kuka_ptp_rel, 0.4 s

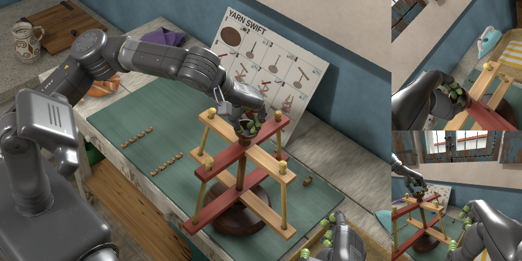R joints 65 108 -49 107 154 -51 -13, 382 -387 325, 13 70 -71, 94 14 31, 33, tips 15 13 110, 15 80 110, 7 43 74, -10 40 66, -21 39 60. L joints 117 6 -79 82 79 -82 52, 496 -108 337, 3 -1 -100, -90 44 -4, 12, tips 15 -34 123, 23 -63 125, 6 -61 123, -10 -40 66, -21 -39 59. Torso joints 239. Base. Camera -108 -576 1119, 48 50 -72, 73 -69 0

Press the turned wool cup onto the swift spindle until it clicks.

R: PTP_REL {A1 0.12, A2 0.23, A3 -0.13, A4 0.28, A5 0.12, A6 0.11, A7 -0.06}
R: GRIP(33.5)
L: PTP_REL {A1 2.79, A2 -1.29, A3 2.52, A4 -4.39, A5 2.18, A6 -2.69, A7 -3.02}
L: GRIP(28.1)
L: SET_thumb({thumb_x 0.3, thumb_y 3.1, thumb_z 0.6})
L: SET_middle({middle_x -0.1, middle_y -2.3, middle_z 1.6})
